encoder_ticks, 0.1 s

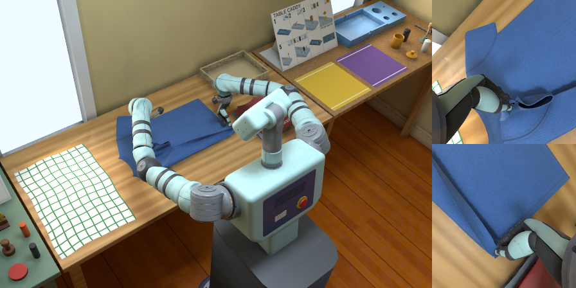R joints 79 48 -67 68 129 -115 74, 532 -220 35, -77 0 -64, 64 0 -77, 0, tips 12 32 105, 18 42 105, 4 40 104. L joints 76 24 -32 52 97 -129 85, 608 136 53, -61 -10 -79, -78 -13 62, 0, tips 11 -33 105, 19 -41 105, 3 -42 106. Torso joints 190. Base. Camera -559 774 1491, 52 -44 -73, -60 -80 6
2952,2600,1282,2826,3513,734,2891,0,12,32,105,18,42,105,4,40,104,2914,2327,1680,2644,3149,584,3010,0,11,-33,105,19,-41,105,3,-42,106,190,0,0,2048

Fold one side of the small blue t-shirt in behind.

2961,2570,1271,2762,3546,701,2877,0,17,62,89,15,22,95,4,33,100,2948,2292,1682,2519,3096,651,2935,0,16,-67,88,15,-19,93,4,-31,99,190,0,0,2048
